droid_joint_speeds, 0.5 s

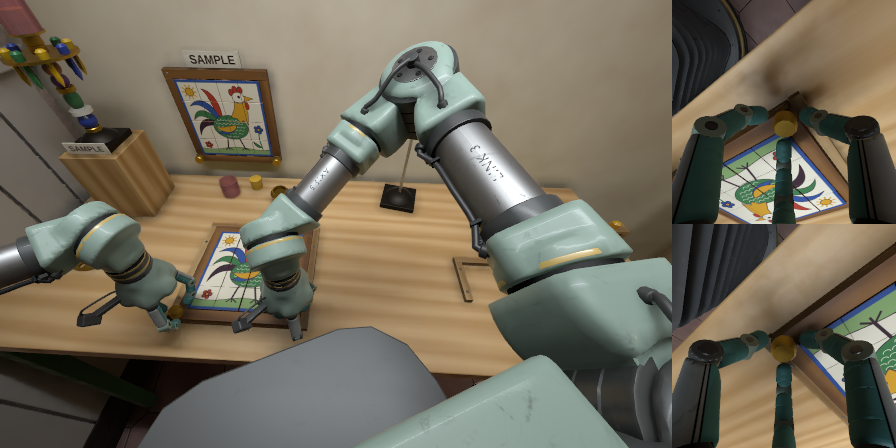R joints 103 12 -122 123 -115 68 -86, 352 -32 42, 0 0 -100, 100 -5 0, 38, tips 0 -27 146, 23 14 146, -24 14 146. L joints 84 42 -96 112 -129 98 102, 452 191 43, 0 -1 -100, 48 88 0, 38, tips 0 27 146, 24 -14 146, -23 -14 146. Torso joints 297. Base. Head -21 47. Camera 100 -27 571, 63 -25 -73, -36 -93 0

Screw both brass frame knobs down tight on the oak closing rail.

[0.09, -0.07, -0.12, -0.01, 0.09, -0.19, -1.06, 0.73, 0.000, 0.000, 0.000, 0.000, 0.000, 0.000, 0.000, 0.000, 0.000, -0.12, 0.01, 0.15, 0.00, -0.11, 0.13, 1.05, 0.73, 0.000, 0.000, 0.000, 0.000, 0.000, 0.000, 0.000, 0.000, 0.000, -0.002, 0.000, 0.000, 0.000, 0.00, 0.00]
